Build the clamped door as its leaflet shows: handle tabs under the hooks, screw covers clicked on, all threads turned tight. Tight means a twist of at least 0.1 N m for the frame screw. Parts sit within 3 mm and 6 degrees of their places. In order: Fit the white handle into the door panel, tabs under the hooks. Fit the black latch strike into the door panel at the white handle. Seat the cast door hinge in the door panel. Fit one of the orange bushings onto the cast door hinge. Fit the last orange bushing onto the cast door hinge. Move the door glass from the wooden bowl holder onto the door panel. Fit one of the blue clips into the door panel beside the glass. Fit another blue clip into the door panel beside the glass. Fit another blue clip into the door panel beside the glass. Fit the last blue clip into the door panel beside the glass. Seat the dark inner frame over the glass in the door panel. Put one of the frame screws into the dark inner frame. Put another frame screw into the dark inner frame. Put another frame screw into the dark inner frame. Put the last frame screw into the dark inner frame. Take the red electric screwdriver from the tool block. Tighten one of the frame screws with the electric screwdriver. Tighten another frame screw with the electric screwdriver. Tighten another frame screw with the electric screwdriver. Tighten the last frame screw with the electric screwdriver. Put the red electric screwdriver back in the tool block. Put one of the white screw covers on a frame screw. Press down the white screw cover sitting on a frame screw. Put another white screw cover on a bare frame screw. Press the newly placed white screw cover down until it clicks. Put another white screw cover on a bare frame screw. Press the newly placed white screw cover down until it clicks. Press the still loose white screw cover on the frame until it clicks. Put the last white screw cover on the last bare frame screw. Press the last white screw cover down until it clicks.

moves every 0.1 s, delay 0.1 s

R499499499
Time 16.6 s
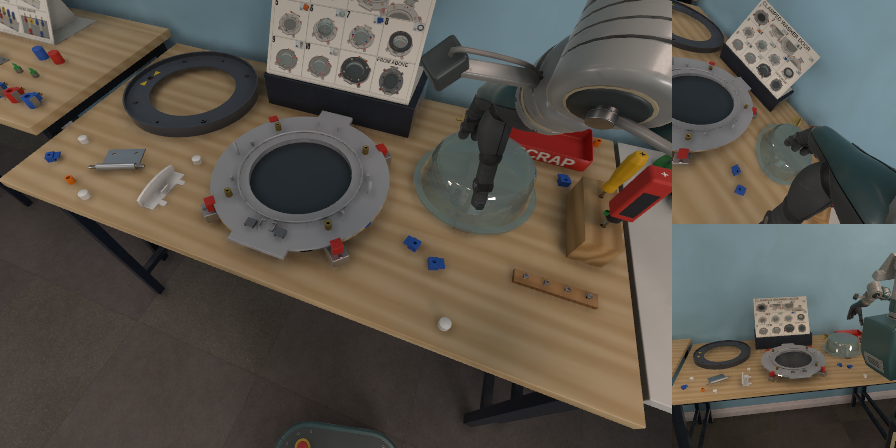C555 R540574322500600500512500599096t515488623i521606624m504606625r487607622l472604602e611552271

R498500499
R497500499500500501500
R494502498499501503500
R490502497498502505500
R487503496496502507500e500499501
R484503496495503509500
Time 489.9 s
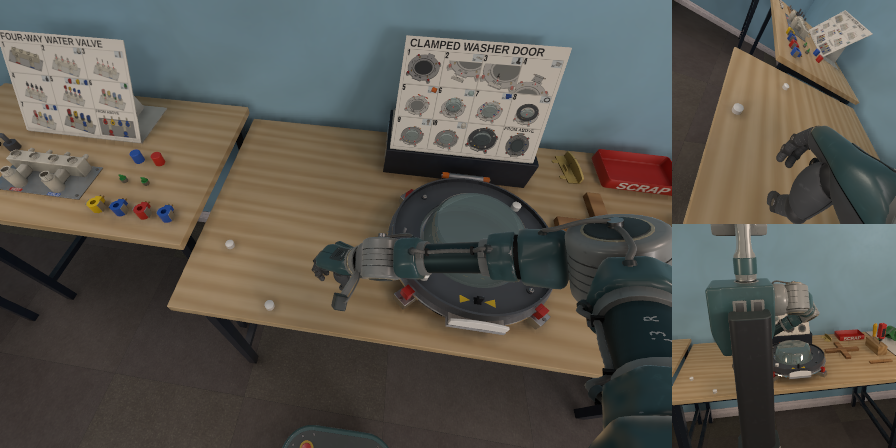C555 R490679330500600500418500557038t515520624i524573626m506574625r490540566l479539560e577587294

R435512485500489501500
R442510487500490501500
R453509489500492500500
R467506492501495500500
R480504494501497500500
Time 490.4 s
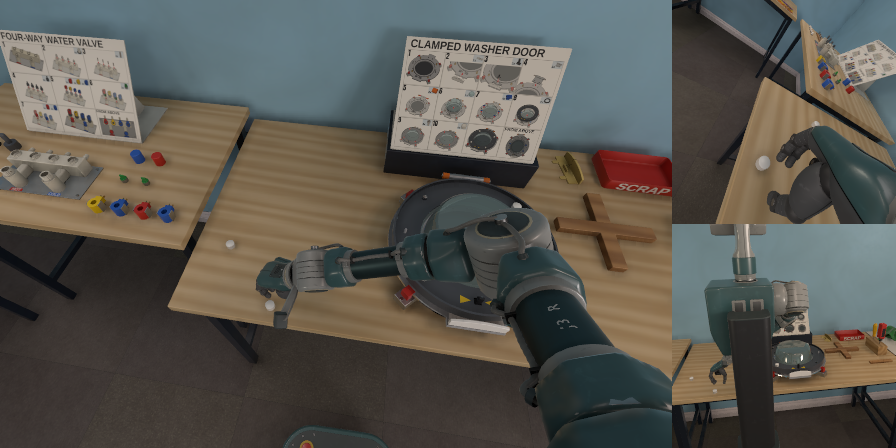C555 R459685323500600500409500541038t515520624i524573626m506574625r490540566l479539560e552593300

R491501497
hold
hold
R499506500
R498514501499499500500
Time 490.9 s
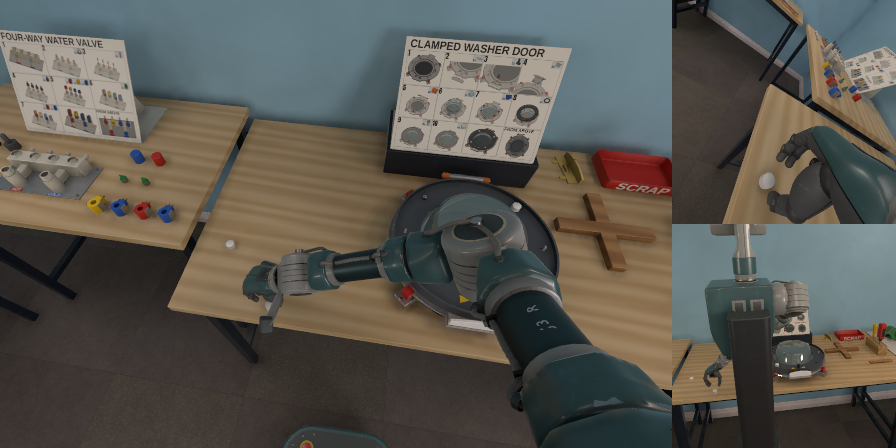C555 R454686321500600501408499539038t515520624i524573626m506574625r490540566l479539560e547594300

R498520502
R499520502t500503500i500496500m500497500
R500517500t500506500i500494500m500495500
R500512499i500494500e496510494
R500506499t500504500i500494500m500495500e499507496
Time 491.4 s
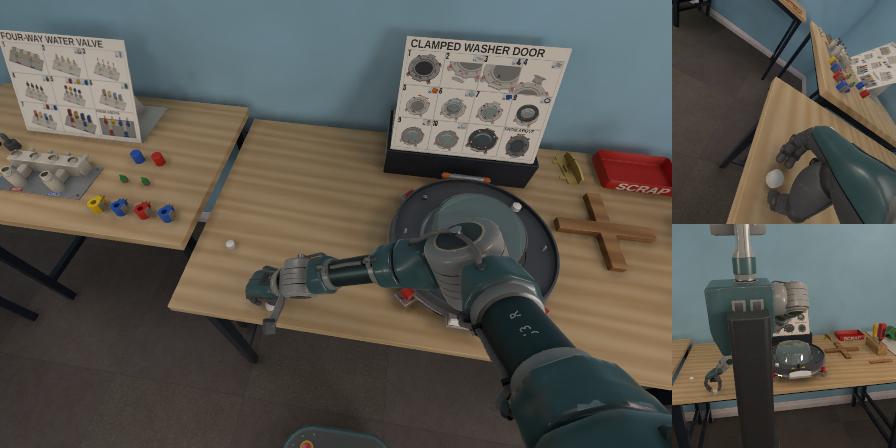C555 R454695322500600500407500538033t515522624i524570626m506571625r490540566l479539560e542597299

Rt500504500i500494500m500495500
Ri500494500m500495500
Rt500504500i500494500m500495500
Rt500504500i500494500m500495500
Rt500499500i500498499m500495500
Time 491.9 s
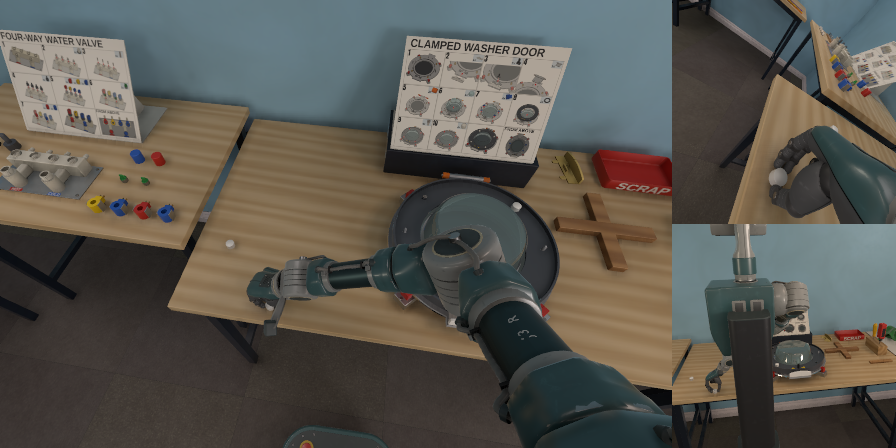C555 R454696323500600500407500538019t515528624i524562626m506564625r490540566l479539560e541599298

Rm500495500
Rt501505499i499496499m500499499
Rt501512498i499493499m500499499r500500498l500501498
Rt501513497r500500497l500500497
Rm500497498l501500497
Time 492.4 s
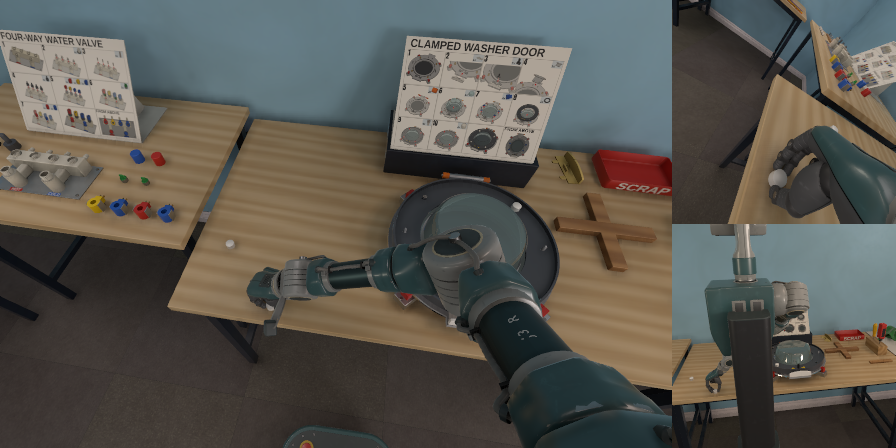C555 R454696323500600500407500538016t515528625i524559626m506561625r490540566l479539559e541599298

Ri498493497m500496498r500500497l501500497
Ri498492497m500495498r500500497
Rl500500498
Rt502511497r500500497l500500498
R499496498t502512497l500500498
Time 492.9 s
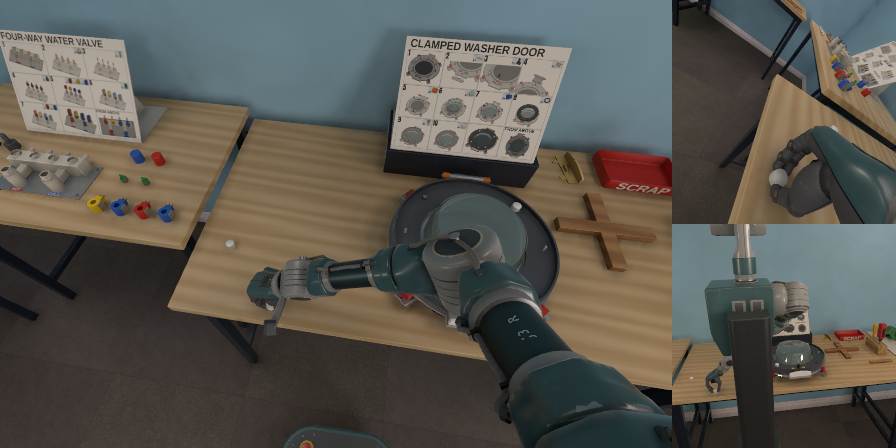C555 R454696323500600500407500538015t514529624i524559626m506560625r491540561l479539555e541599298

R501492498r500501497l500501498
R508486499500503500500l500501498
R517481499500507500500t502513497
R530477498500512500500i498492498r499501499l500501499
R543476498500516500500i498491497l500501499
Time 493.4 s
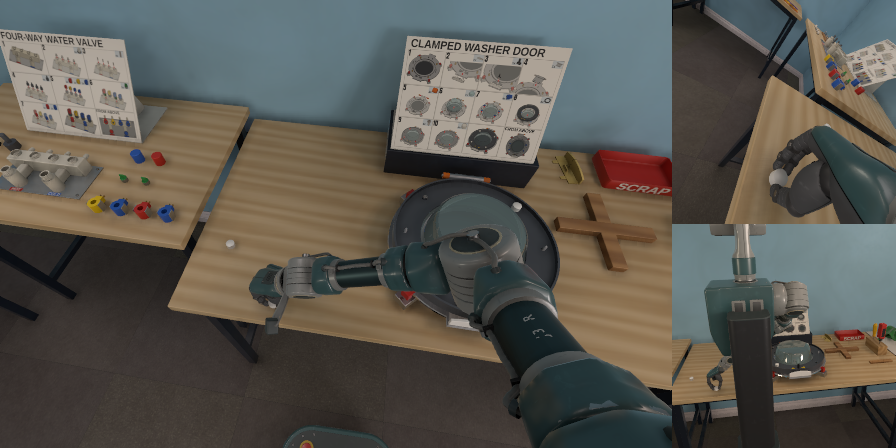C555 R457691322500600500409500542015t515529624i524559626m507560625r491541557l479540552e549599297

R553476499500520500500t501514496m499495498r499501499
R558476499500523500500r500501499l500501499
R560477499500524500500e555498471
R561477499500524500500e551493471
R560477499500523500500e547490471
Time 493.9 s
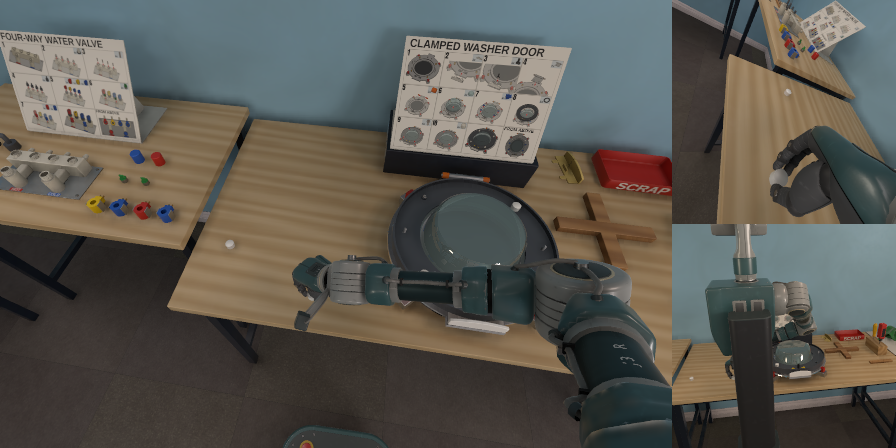C555 R484678323499600500430499571015t514530624i524559626m506560625r490542556l478542551e577600285

R560477499500523500500e543488470
R560477499500524500500e540486469
R560477499500524500500e536483469
R560479499500524500500e533482469
R561482500500524500500e530481469
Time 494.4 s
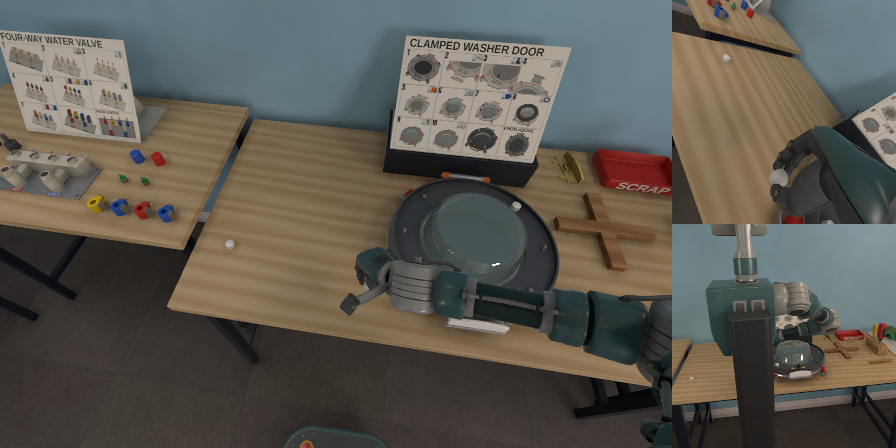C555 R516666324498600500466499594015t514530624i524559626m506560625r490542556l478542551e599593269

R562487500500524500500e525482470
R562491500500524499500e522482471
R563496499500524499500e519483472
R564498499500525500500e516484474
R564499500501525500500e514484476
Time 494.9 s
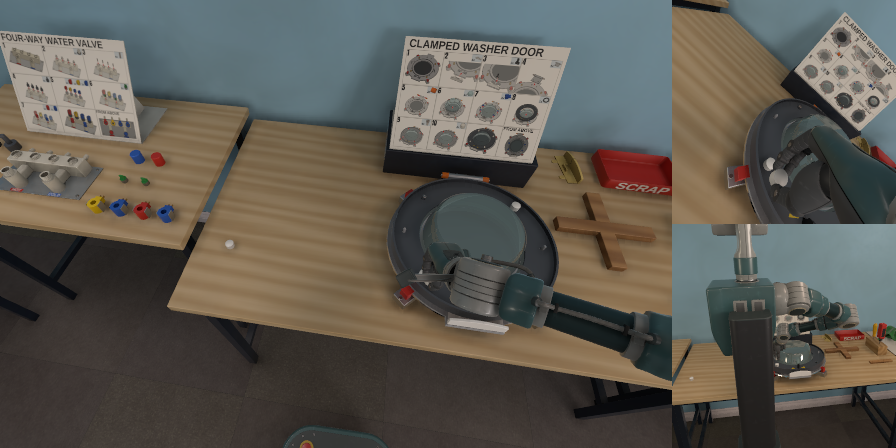C555 R549661325498600501509500600015t514530624i524559626m506560625r490542556l478542551e612584254

R564499500501525500500
R563500500500525500500
R562502499500525500500
R561508499500524499500
R559514499501523499500
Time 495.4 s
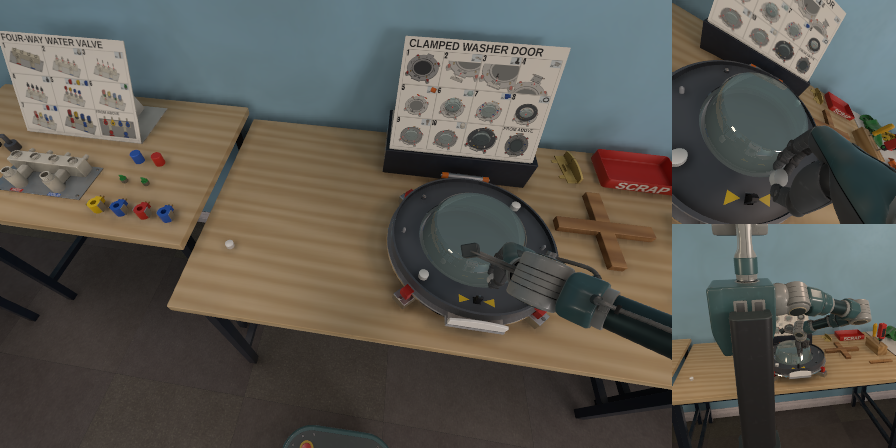C555 R582661326497600502552500585015t514530624i524559626m506560625r490542556l478542551e618577244

R552519500501520499500e500501500
R543519500501517499500
R529515500500512500500
R517510499500507500500
R507504499500503499500t503513497i498490497m500496499r500501500
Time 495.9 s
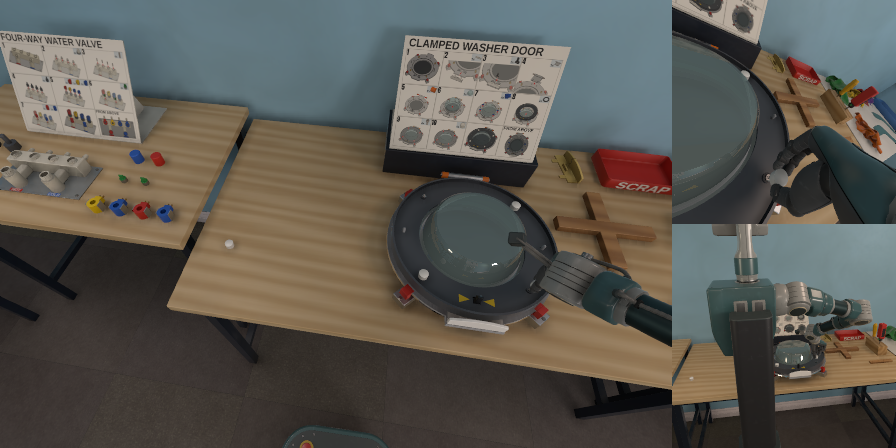C555 R608670326498600502577500563015t514530624i524559626m506560625r490542556l478542551e617578243

R502501499
hold
hold
R496503501
R494508503500500499500
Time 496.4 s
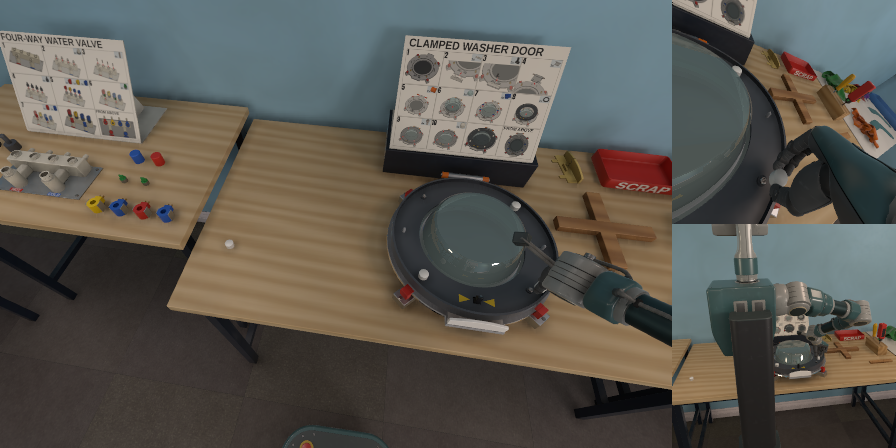C555 R610672327499600502579500561015t515529625i524559626m506560625r490543556l478542551e617579243

R494511503t501514496i498490496
R494512503
R496510501
R498507500
R500503499
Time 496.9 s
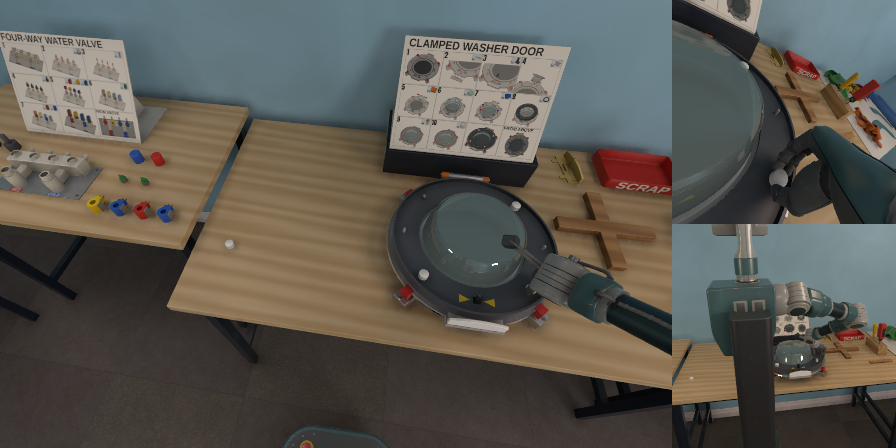C555 R608677328499600502579499561015t514529625i524558626m506560625r490543556l478542551e615583246

R499501499t502510498i499492498m500497499
Rt501503499i500497499m500499499
Rt500499500i500501500m500501500
R499498499t500499500
R499497499t500499500i499502500m500502500
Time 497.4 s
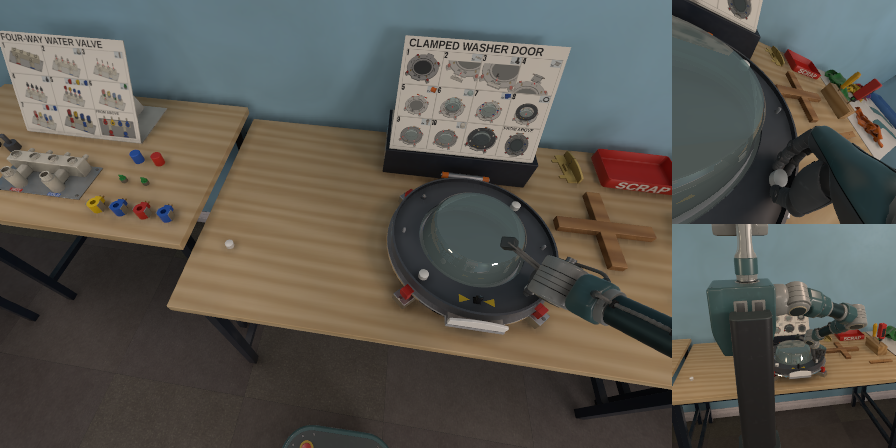C555 R608678328500600502579499561017t514528625i524559626m506561625r490543556l478542551e615583246

R499493500t500498500i499502500m500503500
R500490500t500495500i500507500m500506500r500499501l500499501
R505489503t501494499i500510499m500508500r500498504
R510490506499500499500t501497500r500499504l501498505
R512493507t501500500i500504500r500499507l500499503
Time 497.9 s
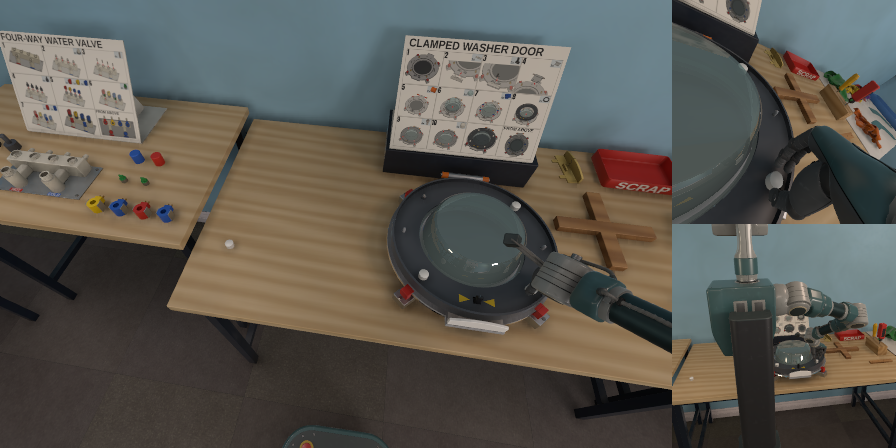C555 R609675329500600502579499561028t514523625i523566626m506567625r490542557l478541552e615582246

R510496506499500500500m501501500l501499506
R505498503r500499505
Rr500500502l501499504
Rr500500502l500500502
Rl500500501
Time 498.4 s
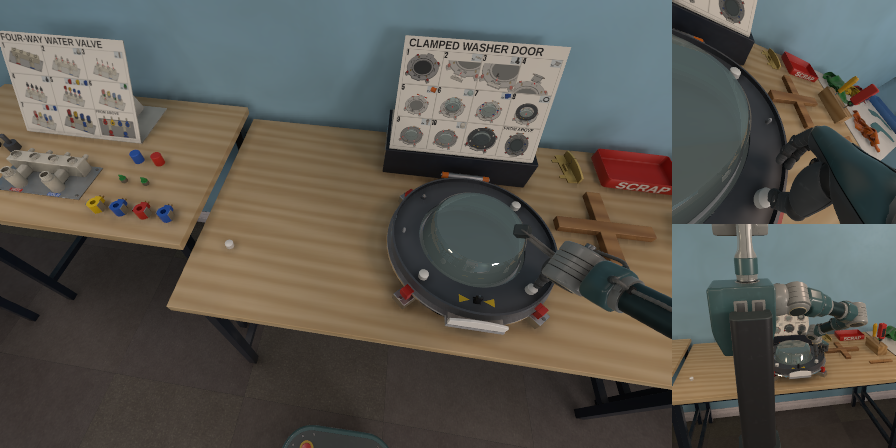C555 R613673331500600501579500561032t515523625i523570626m507570625r490540565l479539559e615581247

hold
R499502499
R498504498
R498505498
R499505498
R499505499
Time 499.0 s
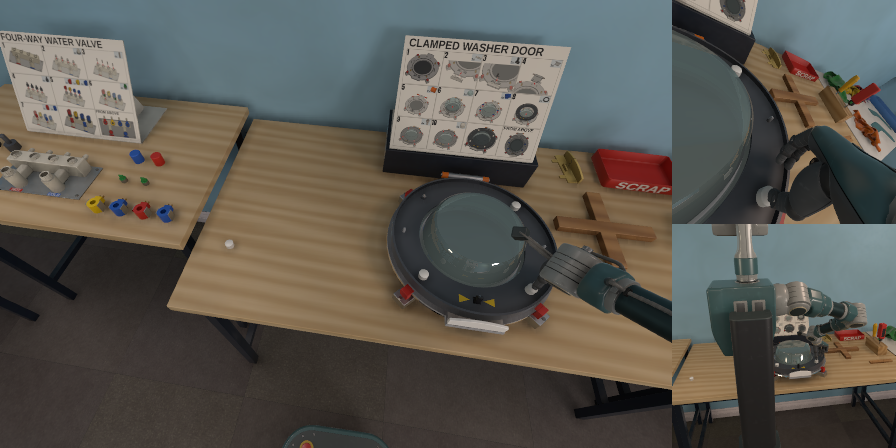C555 R613675331500600501579500561032t515523625i523570626m507570625r490540566l479539559e615582247

R499505499
R499508499t500501500
R499510498
R499512498t501502500
R500514498499500499500t502502500
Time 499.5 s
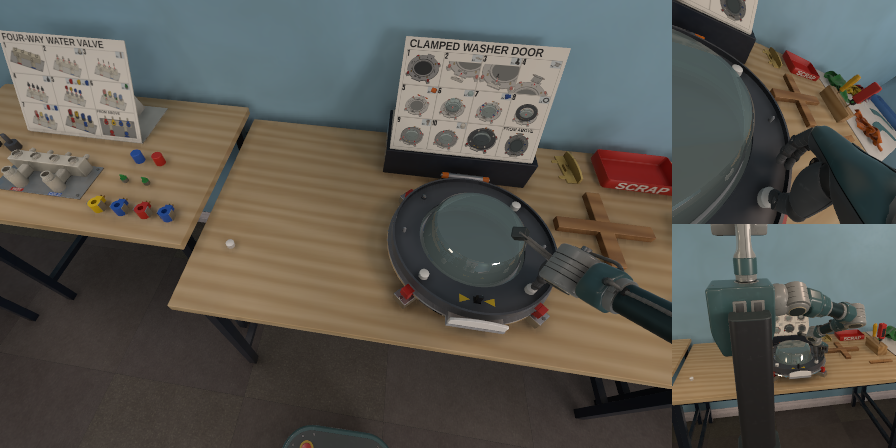C555 R614676332499600501579500561032t514523624i523570626m507570625r490540566l479539559e615583248

R500516498e496505505
R500519497t503503500
R500501502500500500500
hold
hold
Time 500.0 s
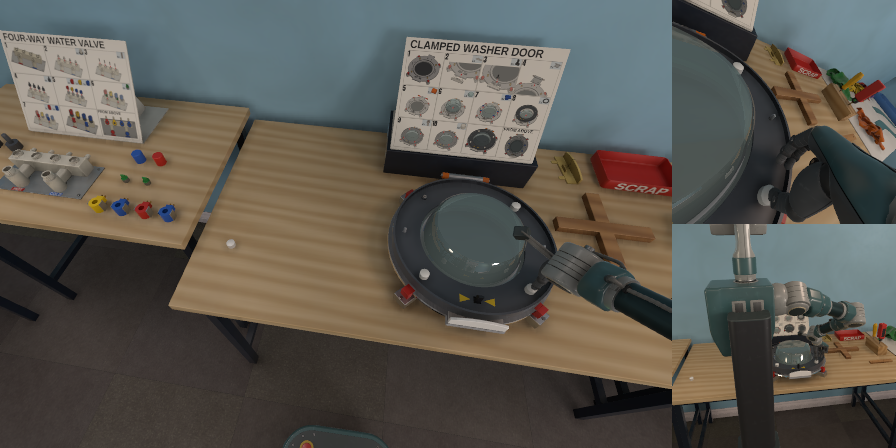C555 R614676333497600500579502561030t516525624i523570626m507570625r490540566l479539559e615582249

Rt500500501
hold
hold
R498502498t501499500
R499507499t501498500
R499511499
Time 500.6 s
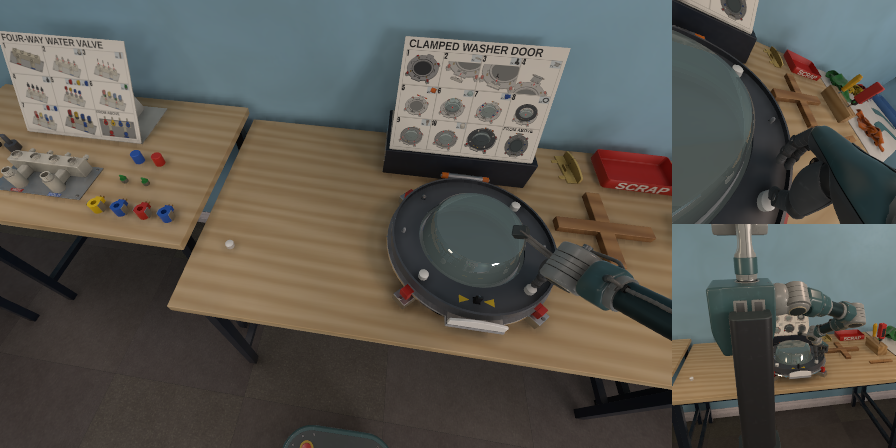C555 R614676333499600500579501561029t515526625i523570626m507570625r490540566l479539559e615582249

R498514498t501498500
R498516497
hold
Rt503497502
Rt503496502
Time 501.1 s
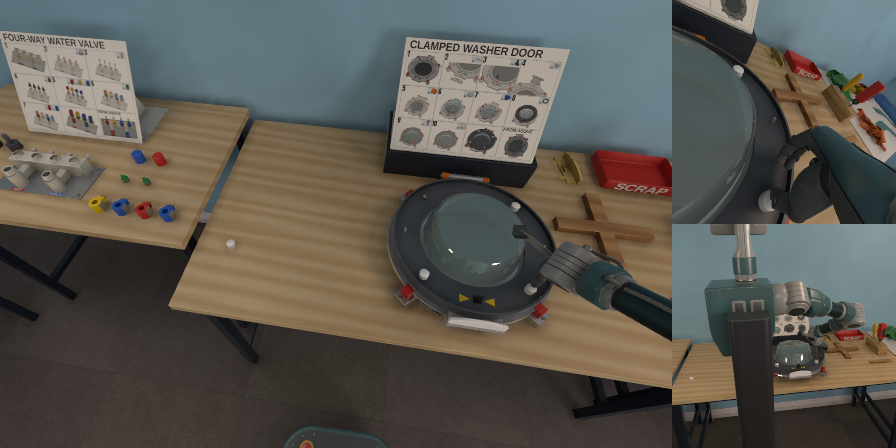C555 R615677334497600501579501561029t514526623i523570626m507570625r490540566l479539559e615583250

hold
R499515498t503496503
hold
Rt504496503
Rt504496502
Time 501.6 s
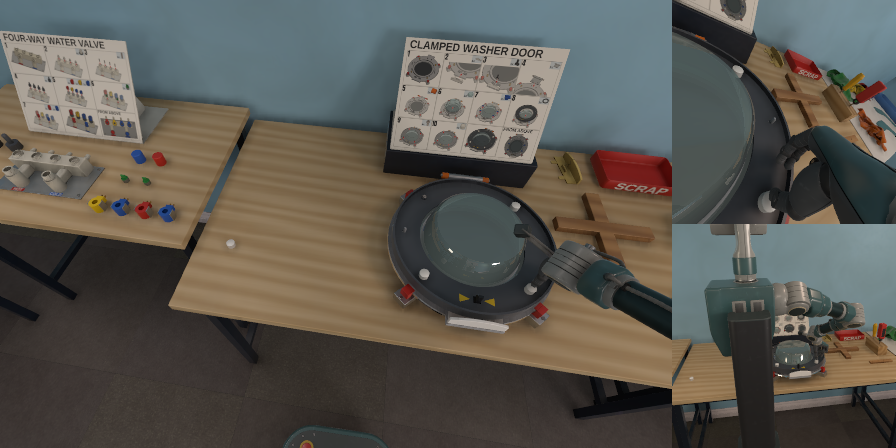C555 R615676334497600501579502561030t514525624i523570626m507570625r490540566l479539559e615583250

R500501501500500500500
R500500498500499498500t504495501
R501497495501496497500
R504488488500491497500t500500499
R512479485500486498500
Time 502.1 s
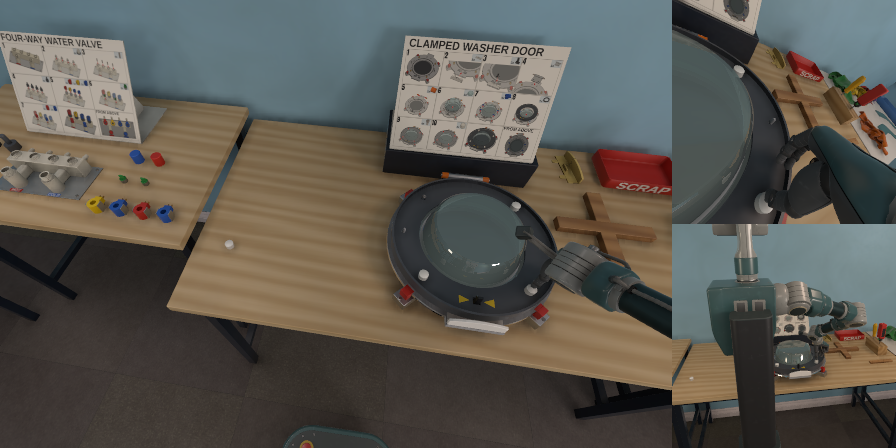C555 R614676331498600500576502565034t518521626i523570626m507570625r490540566l479539559e615582247

R519472483500480499500t498503499
R523472481500476500500t498502499
R525473480500474500500
R524475480500474500500
R521477482500477500500
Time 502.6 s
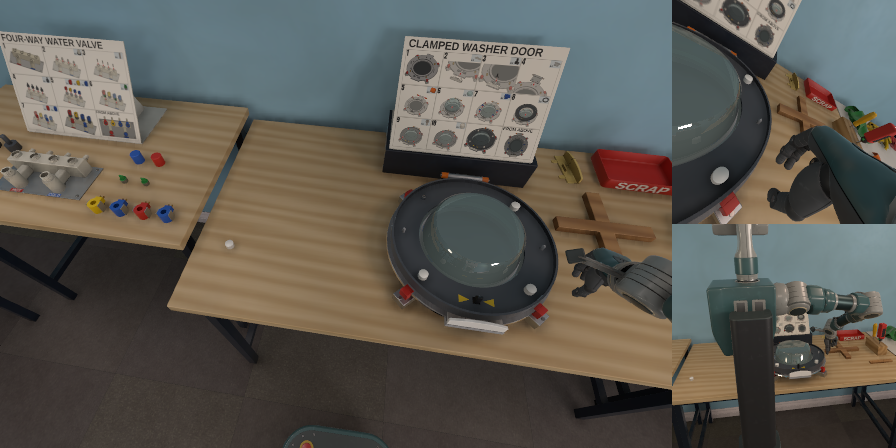C555 R626663323500600500545500589032t516523624i523570626m507570625r490540566l479539559e621568234

R518480485500480500500
R512486488500485500500
R507491492500491500500
R502495496500496500500
R499498498500498500500
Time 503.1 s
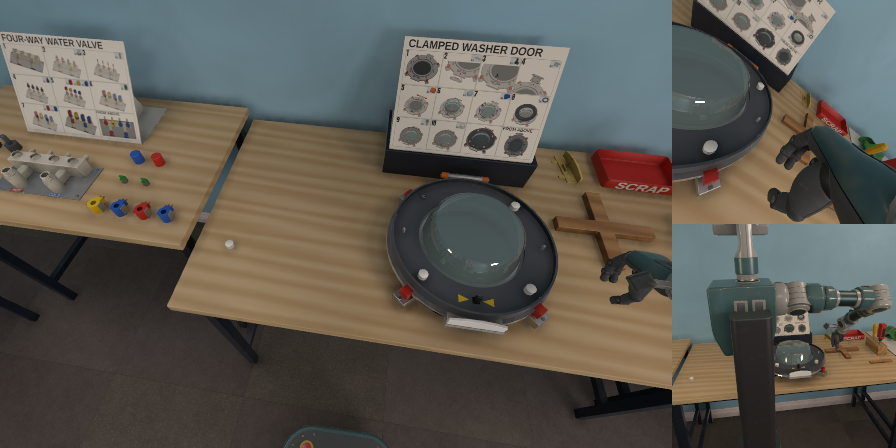C555 R634655318500600500520499598032t515523624i523570626m507570625r490540566l479539559e622559226

hold
hold
hold
B505501502
B513503507
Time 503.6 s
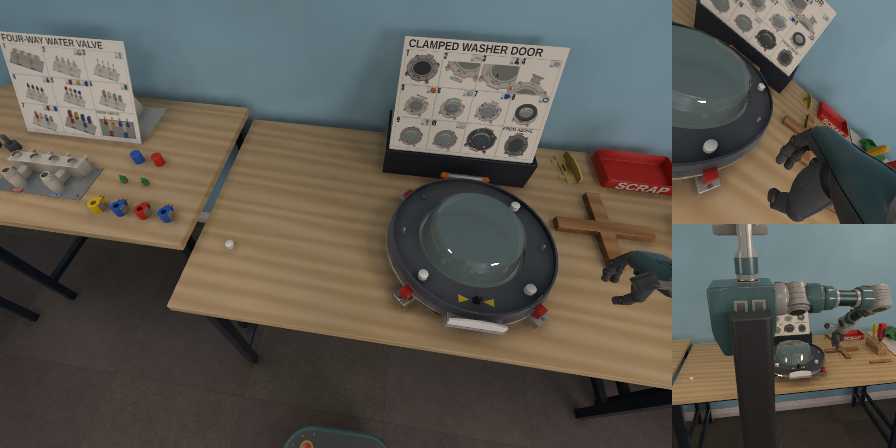C555 R634655318500600500519499598032t515523624i523570626m507570625r490540566l479539559e622559225

B524506512
B533508517
B541510521
B547512524
B551513526
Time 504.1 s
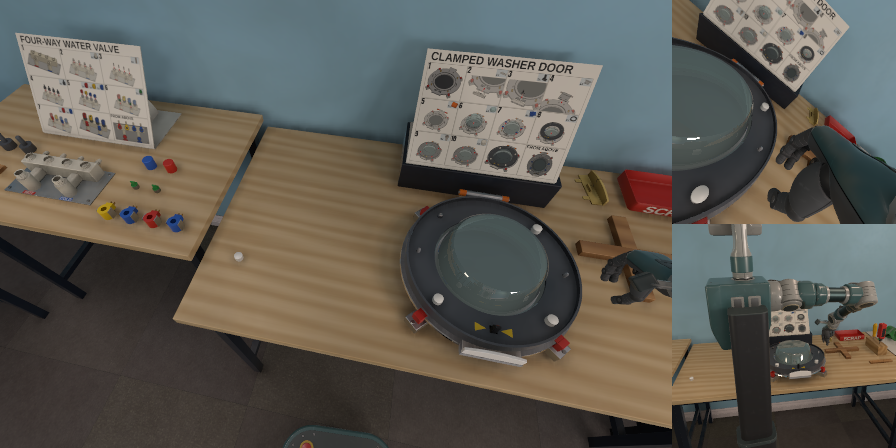C555 R634655318500600501519499598032t515523624i523570626m507570625r490540566l479539559e623559222

B553513526
B552513527
B550513526
B547512524
B542511521
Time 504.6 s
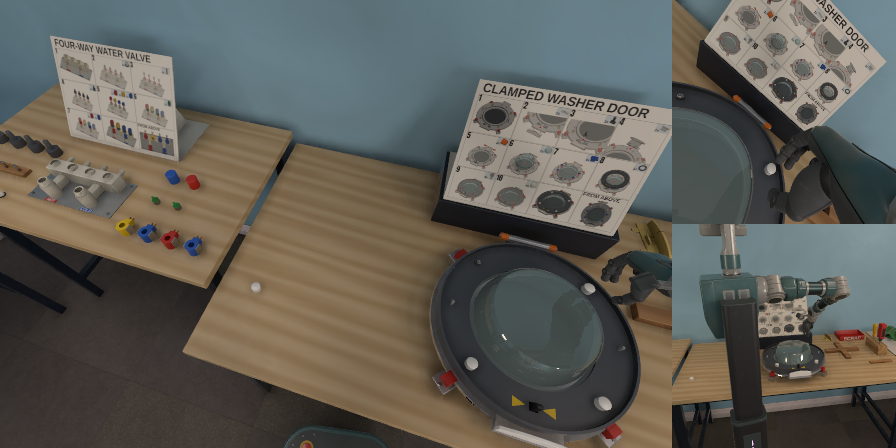C555 R634655317500600500519500598032t515523624i523570626m507570625r490540566l479539559e623559221

B534509517
B526506513
B516503508
B507501503
hold
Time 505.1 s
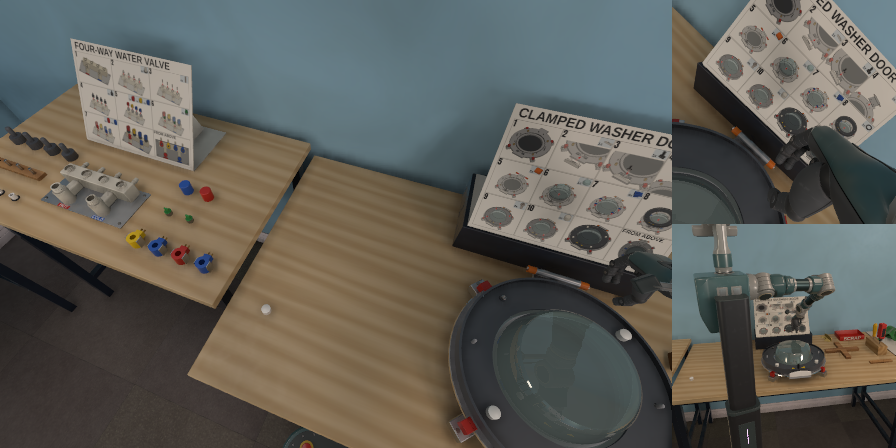C555 R634655316500600500519500598032t515523624i523570626m507570625r490540566l479539559e623558223

hold
hold
hold
hold
hold
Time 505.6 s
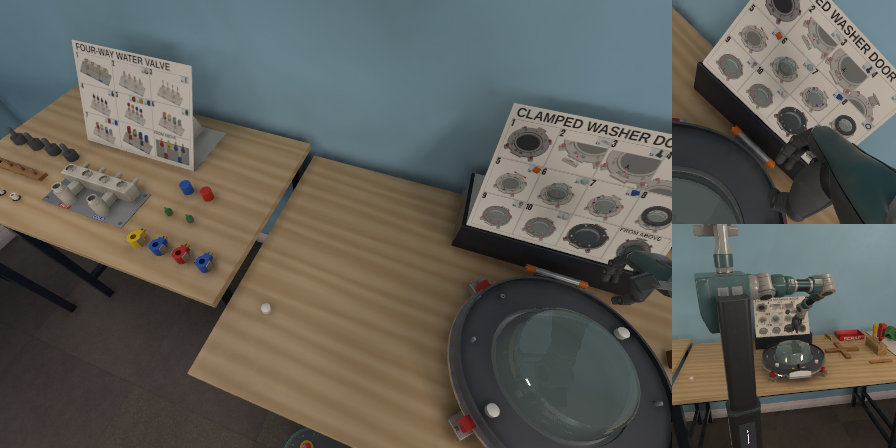C555 R634655318500600500519500598032t515523624i523570626m507570625r490540566l479539559e622559225

hold
hold
hold
hold
R501504497500497500500
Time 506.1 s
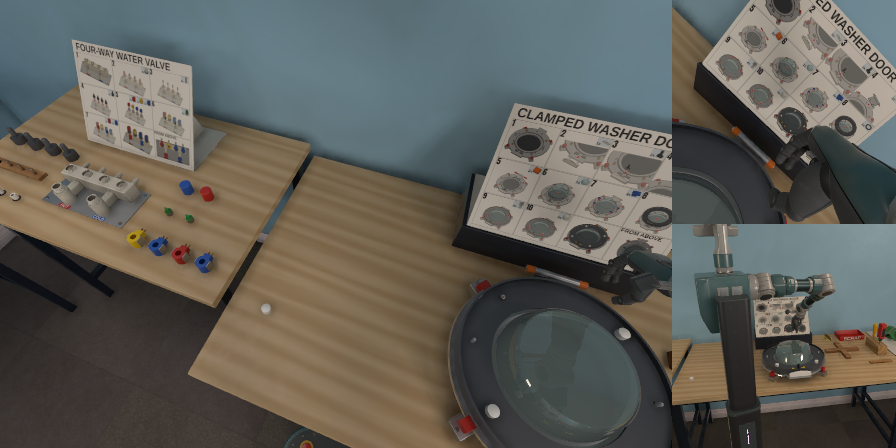C555 R634655318500600500519500598032t515523624i523570626m507570625r490540566l479539559e622559225

R504509495500494500500
R508513493500491500500
R510515492500490500500
R512515492500489500500
R513517492500487500500
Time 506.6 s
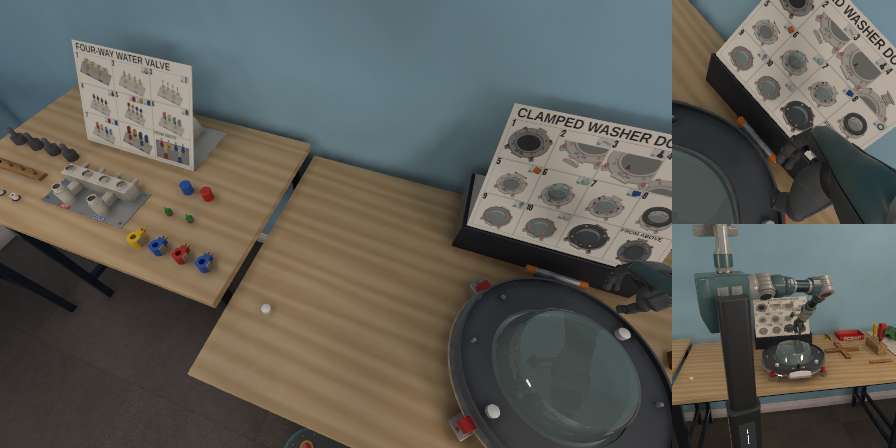C555 R639661315500600500507500600032t515523624i523570626m507570625r490540566l479539559e622561227

R516521491500484500500e495528507
R516522490501484500500
R513518490501488500500
R507509495501492500500
R502504497
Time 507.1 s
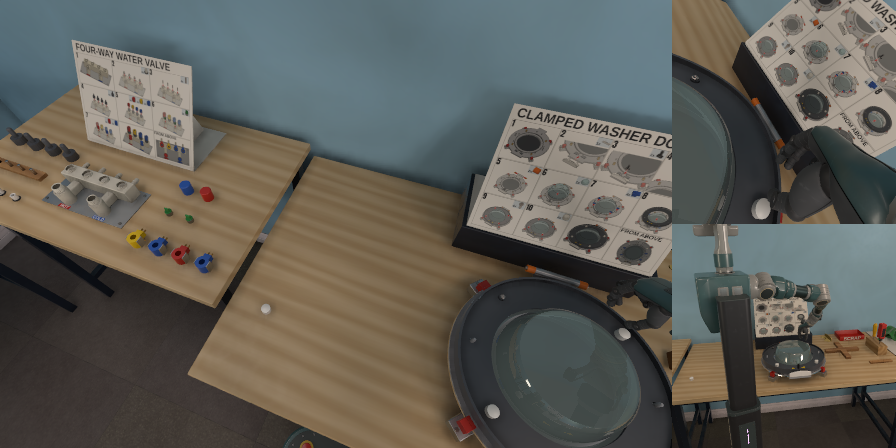C555 R647672310500600500484500599032t515523624i523570626m507570625r490540566l479539559e620572230

R499500499
hold
hold
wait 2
R498498499
hold
